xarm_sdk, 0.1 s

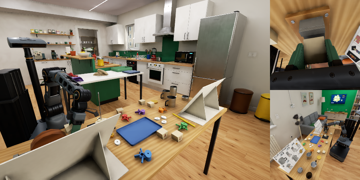R 229 -417 874, -34 -11 -93, 29 -96 1, 45. Base. Camera 314 -1079 1286, 36 88 -32, 92 -38 0
arm.set_servo_cartesian([229.0, -417.1, 873.8, 179.5, 21.3, 16.6])
arm.set_gripper_position(403)
base.move(0.0, 0.0, 0.0)

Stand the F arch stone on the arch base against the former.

arm.set_servo_cartesian([223.1, -418.6, 865.6, 179.6, 21.3, 16.7])
arm.set_gripper_position(295)
